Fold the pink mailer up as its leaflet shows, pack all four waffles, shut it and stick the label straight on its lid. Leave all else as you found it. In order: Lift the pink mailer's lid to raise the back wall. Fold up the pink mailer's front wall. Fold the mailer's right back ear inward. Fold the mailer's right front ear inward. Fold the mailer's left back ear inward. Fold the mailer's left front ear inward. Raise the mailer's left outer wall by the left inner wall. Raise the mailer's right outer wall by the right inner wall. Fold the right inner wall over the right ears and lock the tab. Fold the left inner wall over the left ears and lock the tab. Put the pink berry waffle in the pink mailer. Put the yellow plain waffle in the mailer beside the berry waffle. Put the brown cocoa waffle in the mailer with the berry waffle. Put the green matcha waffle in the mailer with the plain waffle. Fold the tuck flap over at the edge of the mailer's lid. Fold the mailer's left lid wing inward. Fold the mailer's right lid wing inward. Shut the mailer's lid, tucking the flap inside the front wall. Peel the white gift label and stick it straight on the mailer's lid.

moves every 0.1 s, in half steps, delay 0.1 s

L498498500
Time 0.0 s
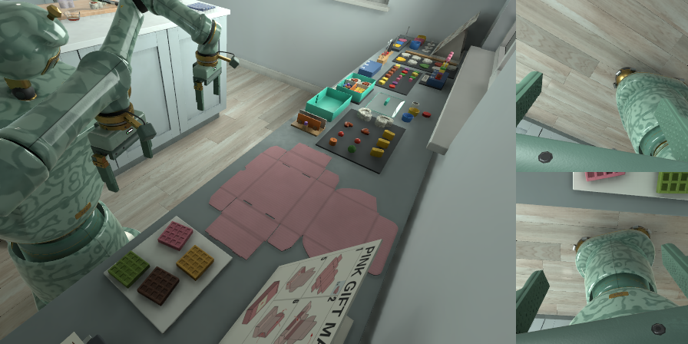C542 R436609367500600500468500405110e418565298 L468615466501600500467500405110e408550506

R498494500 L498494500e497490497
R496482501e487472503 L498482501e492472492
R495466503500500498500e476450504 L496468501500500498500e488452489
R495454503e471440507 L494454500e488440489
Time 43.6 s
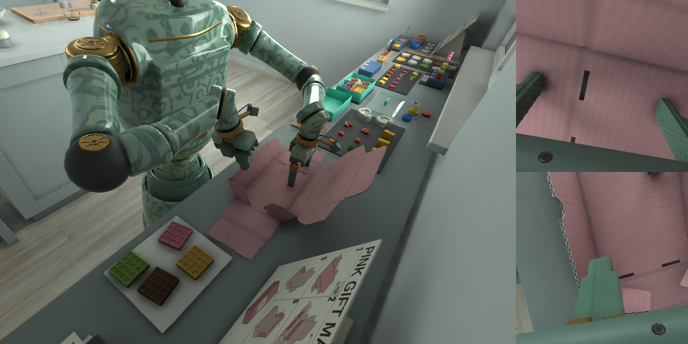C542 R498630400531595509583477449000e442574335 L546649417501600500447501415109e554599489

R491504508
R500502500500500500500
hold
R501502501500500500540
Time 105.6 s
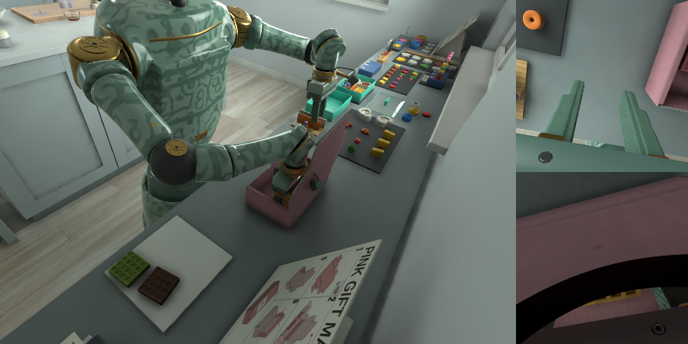C542 R530650386500600500440500420072e466587353 L558613446508599493441500419035e560585517

R497418500
R494392500
R474396485
R442420460e449454452
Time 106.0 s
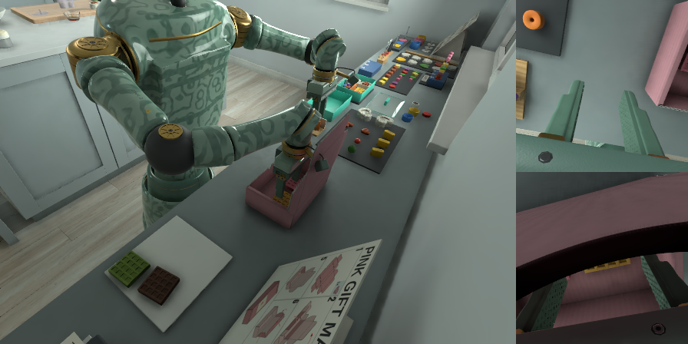C542 R529632386501600500441500420072e466577350 L558613446508599493441500419035e560585517

R415452439501498501500e421476438
R402476430e404488439
R399486427500498503500e396494445
R398490426499496501500
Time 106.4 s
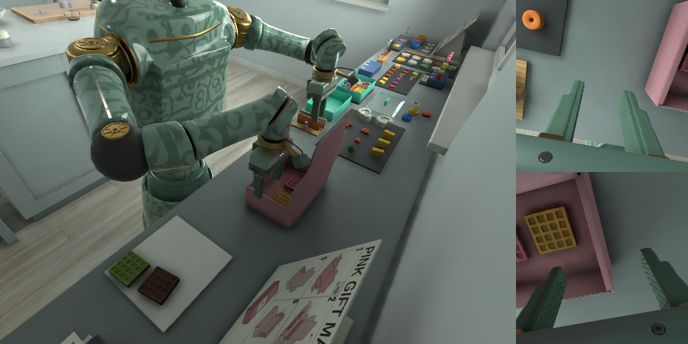C542 R511623373501600500441500419072e451570339 L558613446508599493441500419035e560585517

R396496421500494500500
R401500418500492500500
R404504415500492503500
R405506414500490503500
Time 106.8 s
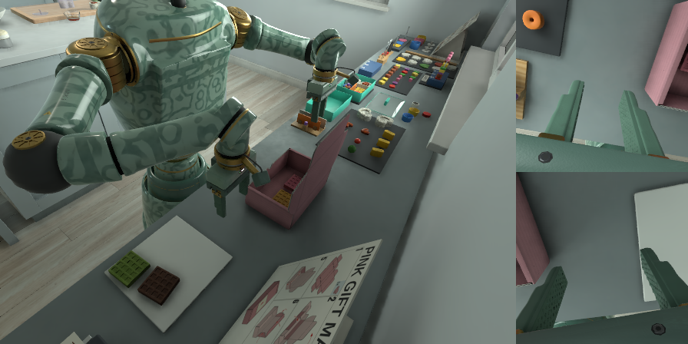C542 R490622356501600500445501416072e425570330 L558613446508599493441500419035e560585517

R407508412499490501500
R405510411497490500500
R408518414499490501500
R410532418499492501500
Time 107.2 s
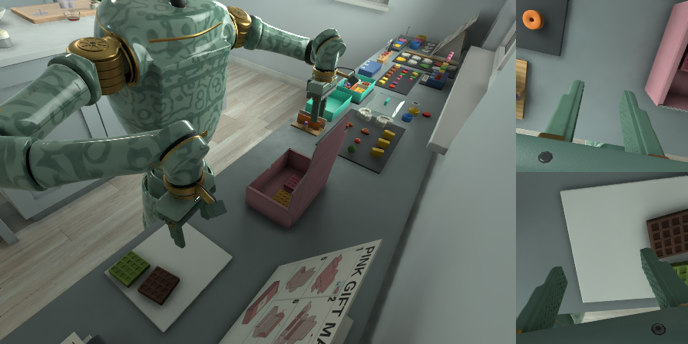C542 R470624338501600500452500412072e401571331 L558613446508599493441500419035e560585517

R419540426
R437540442499498499500
R461530463499498499500
R482512484
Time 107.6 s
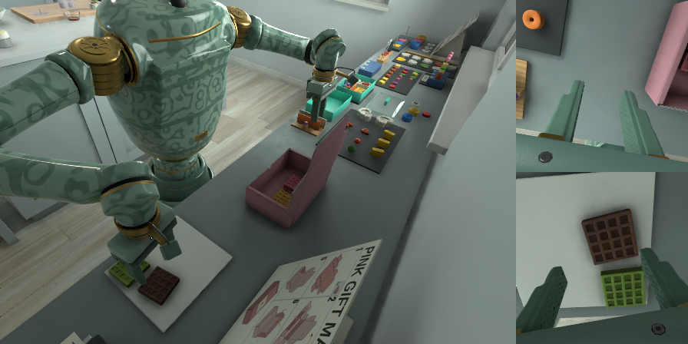C542 R455632324500600500455501411072e385570335 L558613446508599493441500419035e560585517

R494502498499500501500
hold
hold
R500498500
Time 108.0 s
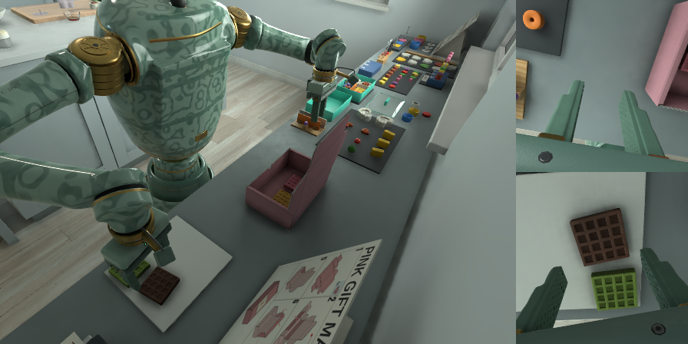C542 R454633323500600500455500411072e383570336 L558613446508599493441500419035e560585517

hold
R501498501
hold
hold
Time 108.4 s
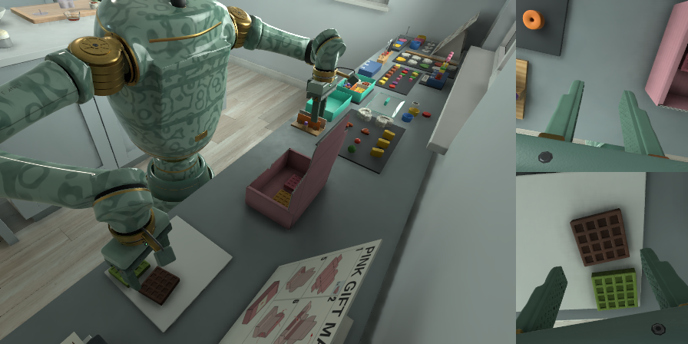C542 R454633323500600500455500411072e383570336 L558613446509599493441500419035e560585517

hold
R507532498
R514564496
R511570496
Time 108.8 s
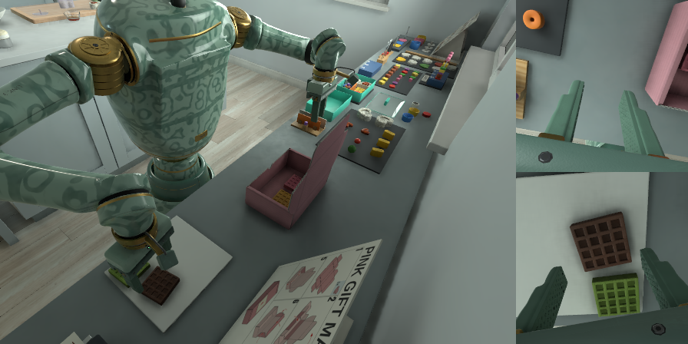C542 R455637323500600500455500411072e384571335 L558613446509599493441500419035e560585517

R504558498
R499542501
R497526500
R500512500
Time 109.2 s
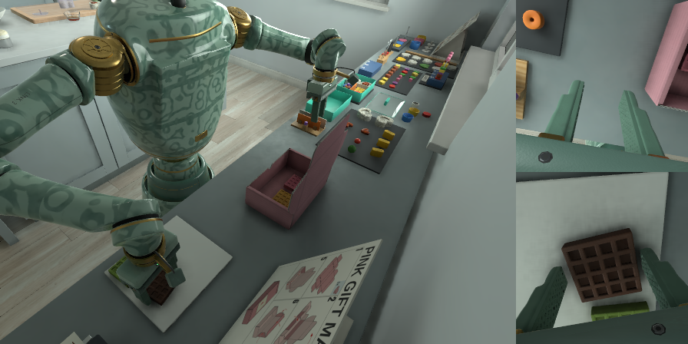C542 R456649322500600500455500411072e387575334 L558613446509599493441500419035e560585517

R500504500
hold
hold
hold
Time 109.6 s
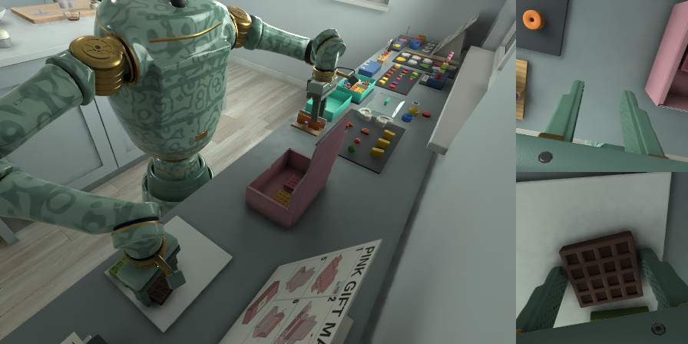C542 R456650322500600500455500411072e388576334 L558613446508599493441500419035e560585517

hold
R500498500500498500485
hold
hold
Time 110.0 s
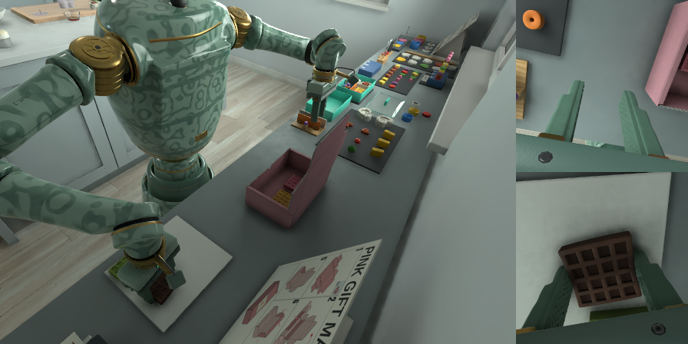C542 R456650322500600500456500410058e388576335 L558613446508599493441500419035e560585517

hold
hold
hold
R499494501
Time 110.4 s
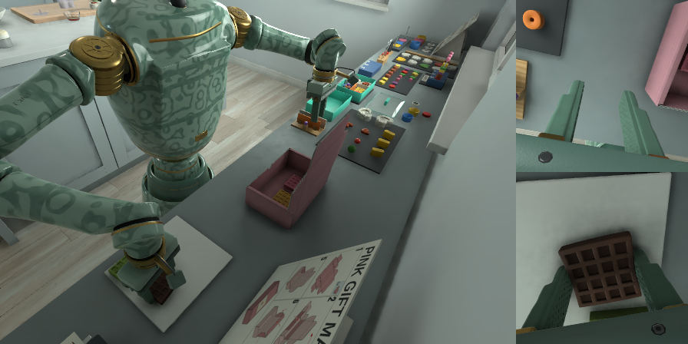C542 R456650322500600500456500410058e388576334 L558613446508599493441500419035e560585517

R499474501
R500446503
R503408505500502500500
R512390516
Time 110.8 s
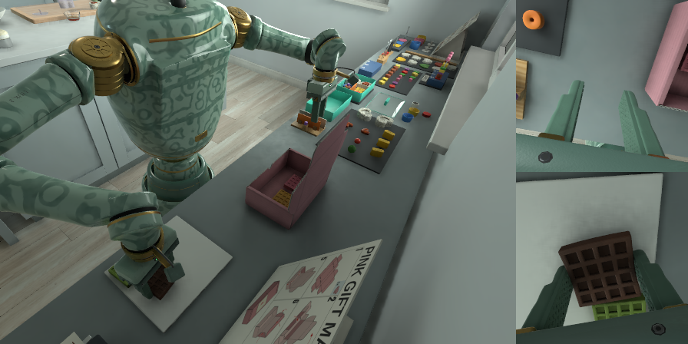C542 R456642322500600500456500410058e387574335 L558613446508599493441500419035e560585517

R539408543501504501500
R567436570501508501500
R582466586501510501500
R588484591501510501500e595500480
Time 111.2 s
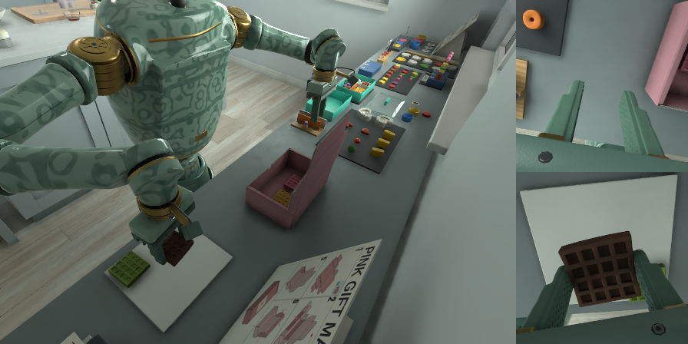C542 R466624332500600500451500413058e392571333 L558613446509599493441500419035e560585517

R588490594501510501500
R589490595501510499500
R591490594501510499500
R589492592500508500500
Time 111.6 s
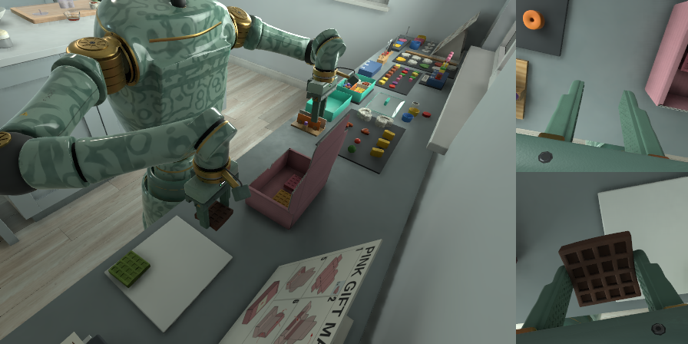C542 R485622352500600500445500416058e414571330 L558613446509599493441500419035e560585517

R592496592500506500500
R592502589501504499500
R595504589501504499500
R595506589
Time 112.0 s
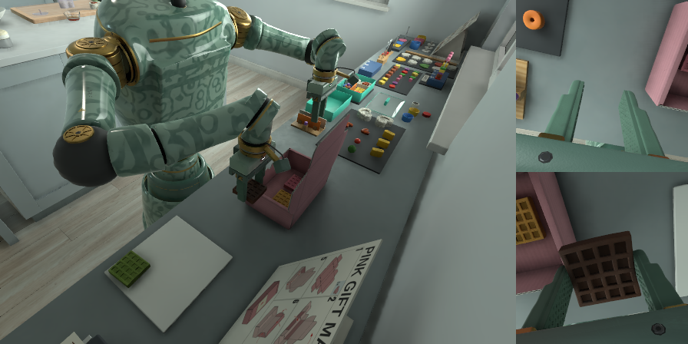C542 R503622369499600499442499419058e440569334 L558613446509599493441500419035e560585517

R593508588e606510561
R595508586
R595508586
R592508584501502499500
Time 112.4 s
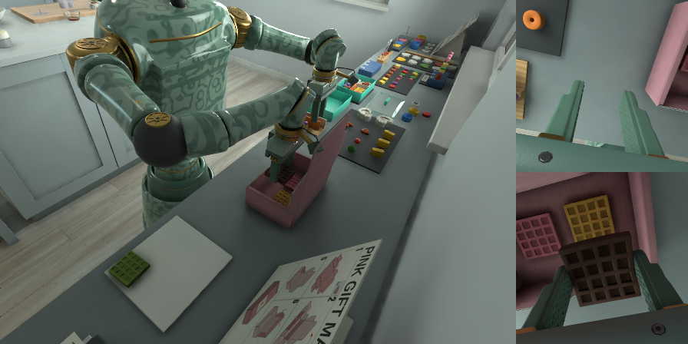C542 R525624389499600499441499419058e464570347 L558613446509599493441500419035e560585517

R581508574
R564506557
R533504529
hold
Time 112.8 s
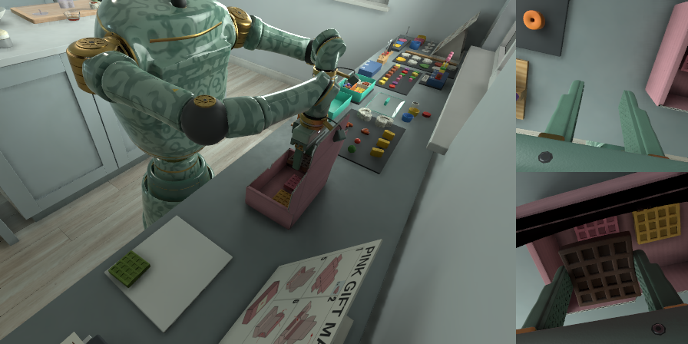C542 R540625403499600499440499420058e479570365 L558613446509599493441500419035e560585517

R500500497
hold
R500500500501500499500
R501522499
